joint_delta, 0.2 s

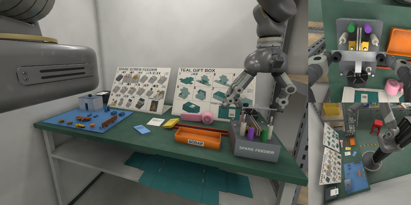R joints 62 49 26 89 -41 57 -136, 501 -426 977, 0 0 -100, -9 100 0, 91, tips 0 -60 176, 30 103 174, 0 54 178, -30 95 176. Torso joints 870. Base. Camera -98 -325 1130, 87 40 -27, 42 -91 -1

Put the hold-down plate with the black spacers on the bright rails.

R502501499504500495501485t500509500i500505496m500488499r500500500 B500500500
